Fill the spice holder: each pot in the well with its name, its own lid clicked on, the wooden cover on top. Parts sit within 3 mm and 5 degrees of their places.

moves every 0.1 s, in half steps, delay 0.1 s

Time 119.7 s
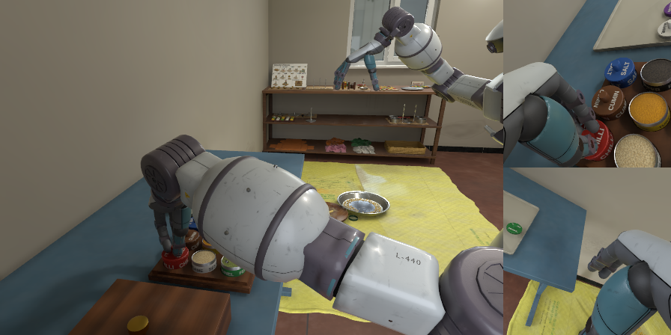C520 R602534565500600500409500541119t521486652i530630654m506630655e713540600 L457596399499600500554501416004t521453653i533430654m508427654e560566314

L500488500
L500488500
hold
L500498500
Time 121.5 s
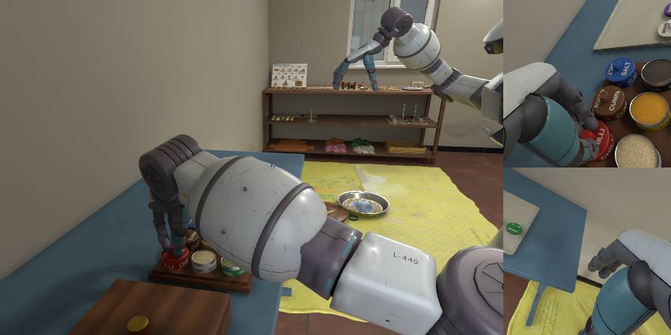C520 R601534565500600500409500541119t521486652i530630654m506630655e713540600 L456596399500600500554500416013t521457653i533425655m508422654e560565314

L501482502t500507500i501498500m501500500
L503466508t500505500m501500500
L512462533t500501500
L523472564
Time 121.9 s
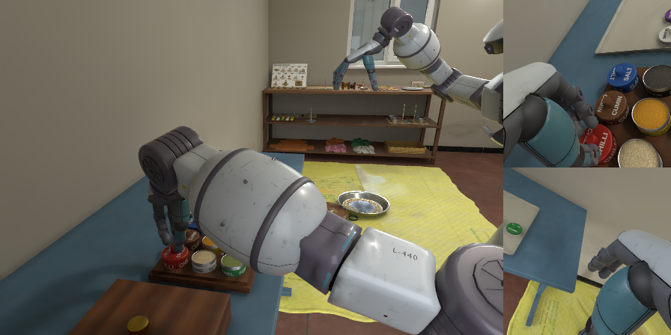C520 R601534565500600500409500541119t521486652i530630654m506630655e713540600 L457592399500600500554500416021t521464653i534423654m509422654e559564314

L533484591t500498500
L537492605e478504536
L541500610e476506540
L541500610e475508545
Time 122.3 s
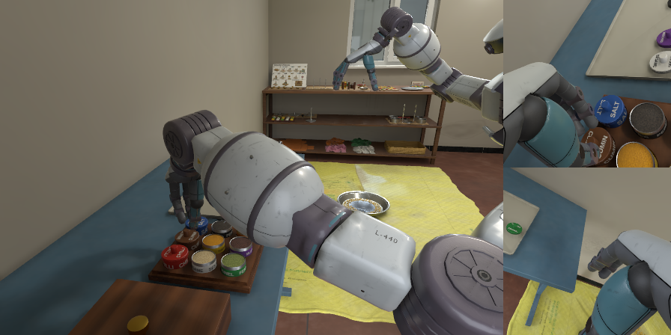C520 R601534565500600500409500541119t521486652i530630654m506630655e713540600 L463589418500600500554500416020t521462653i534422655m509422654e555565320

L541502610e473512551
L539498611e472510556
L541502610e473512558
L541500610e474510562
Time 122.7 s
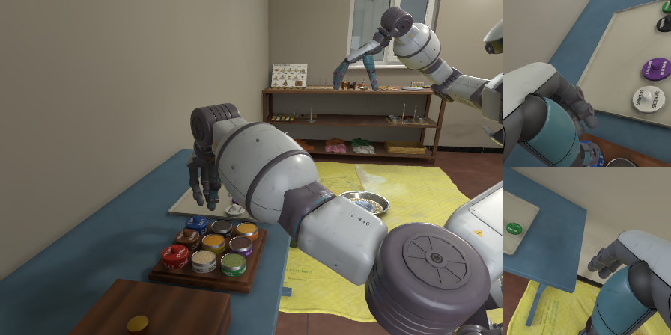C520 R601534565500600500409500541119t521486652i530630654m506630655e713540600 L471589440500600500554500416019t521462653i534422655m509422654e550567330

L541500610e474510567
L541500610e473508572
L541500610e474508574
L539500611e477506577
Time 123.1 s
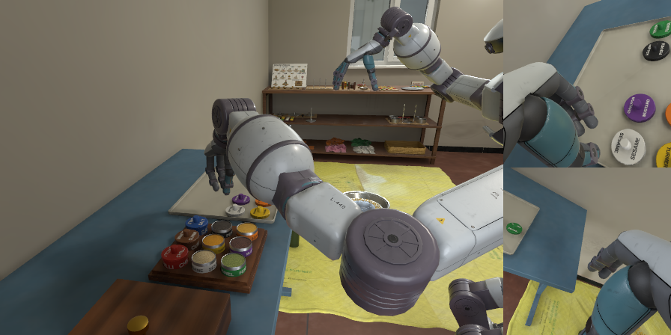C520 R601534565500600500409500541119t521486652i530630654m506630655e713540600 L479589463500600500554500416019t521462653i534422655m509422654e545569343

L539500611e479506581
L541500610e481504584
L541500610e484504585
L541500610e488502587
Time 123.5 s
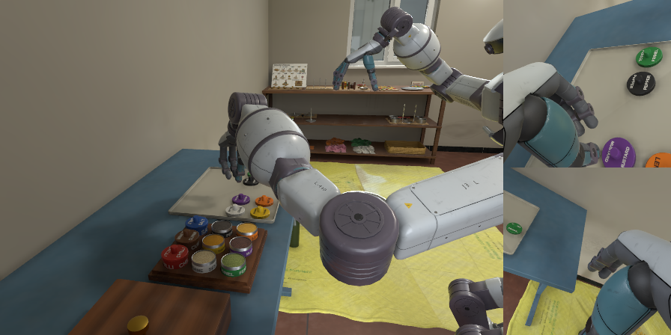C520 R601534565500600500409500541119t521486652i530630654m506630655e712540600 L487589485500600500554500416019t521462653i534422655m509422654e540570359

L541504610e490500590
L539510608
L536520599
L530532583
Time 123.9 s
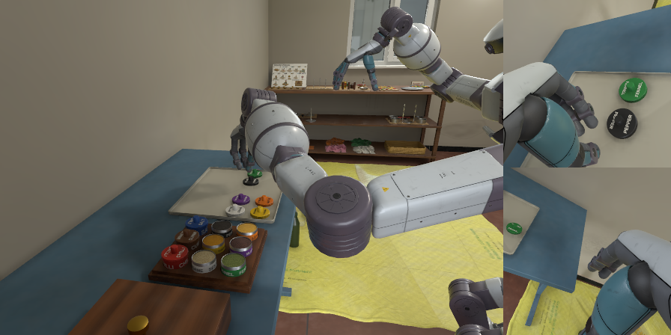C520 R601534565500600500409500541119t521486652i530630654m506630655e713540600 L494590505500600500554500416019t521462653i534422655m509422654e537570378

L521538553
L511534528
L503522508
L501510502
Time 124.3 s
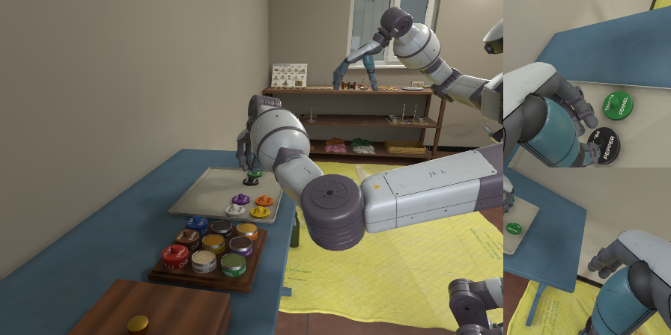C520 R601534565500600500409500541119t521486652i530630654m506630655e713540600 L498597518500600500554500416019t521462653i534422655m509422654e538574388

hold
hold
L500514500
L500528500
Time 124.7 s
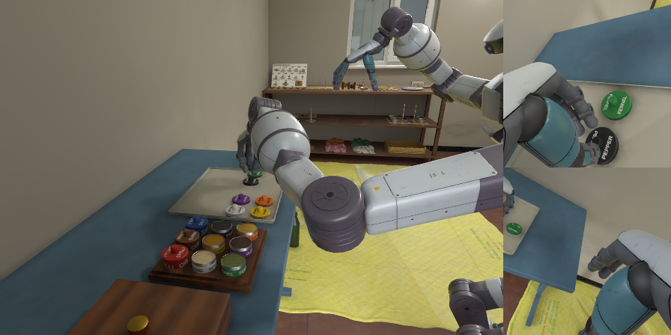C520 R601534565500600500409500541119t521486652i530630654m506630655e713540600 L498598518500600500554500416019t521462653i534422655m509422654e538574388

L500536500e504512495
L500530500e502508496
L500518500
L500508500
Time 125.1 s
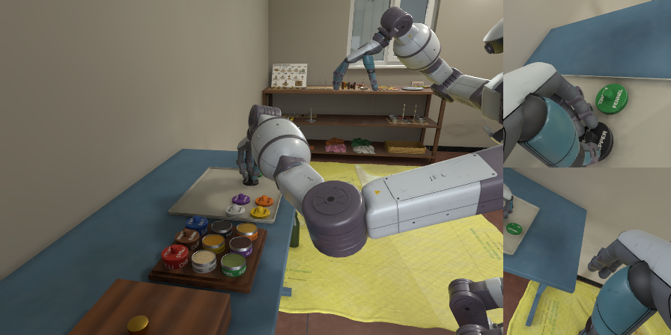C520 R601534565500600500409500541119t521486652i530630654m506630655e713540600 L498604518500600500554500416019t521462653i534422655m509422654e539577387

hold
Li500501500m500501500
Lt500496500i500505500m500504500
hold
Li500505500m500505500
Lt500497500i500505500m500505500
